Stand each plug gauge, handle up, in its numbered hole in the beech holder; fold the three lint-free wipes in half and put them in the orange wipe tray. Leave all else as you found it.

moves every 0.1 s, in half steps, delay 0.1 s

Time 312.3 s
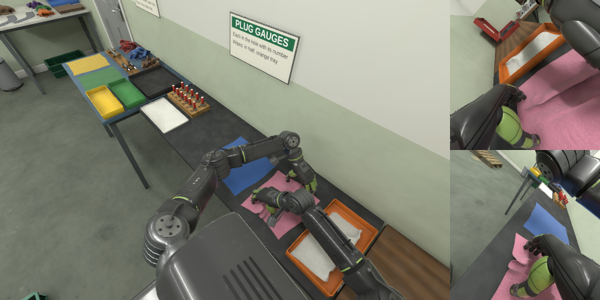C549 R534694341500600500436499577080t515500624i521593626m504597625r488594622l472595607e588652258 L573696365500600501436499576080t515500624i521406626m504403625r487406622l472406608e490649360

R501504496t500498500 L502502492
Rt500497500i500504500m500509500r500504500l499506497 Lt500504500i500497500m501489500r500497500l500496498
R501502496l500504498 L503504495m501492499
Rt500495500i500503500m500510500r500503500l500504498 L503504495t500505499i500496500m501492499r500496500l499495497
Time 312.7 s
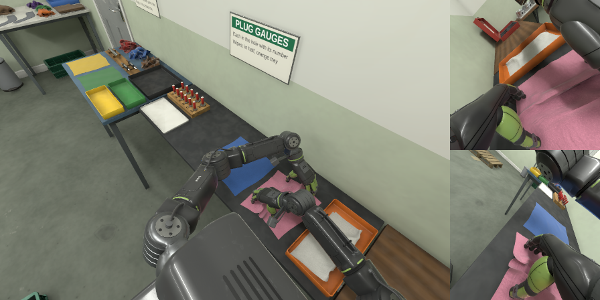C549 R535694341499600501436499577088t515497625i521598626m504601625r488598622l472596606e588652257 L573696364500600501436499576088t515503625i521403626m504398625r487402622l473405607e490649360

R501504496 L502504492
Rt500497500i500503500m501509499r500503500l499505498 Lt500505499i500497500m500493499r500496500l499495498
Lt500504499i500498500
R499502498t500498499i500503499m501509498r500504500l500504498 L502504494t500505498i500497499m500494499r500497500l499494497
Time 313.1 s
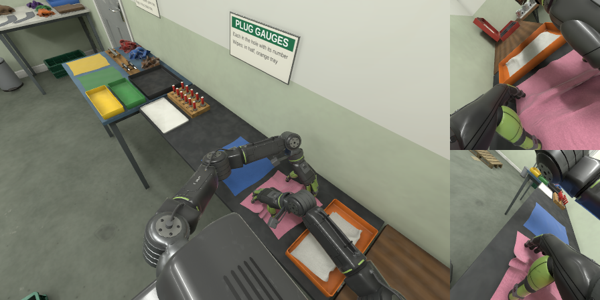C549 R535694340499600501436499577096t515492624i522601625m504605626r488601622l472599605e588652257 L574696364500600501436499576096t515508624i521399625m504394625r487398622l473402606e491649360

R501502496l500502499 Lt500503499l500496498
R501502496 Lt500501500i500498499m500495500
Rm500502500 Lt500499501i500497499m499496500
Rm499500500 Li500496499m499497500
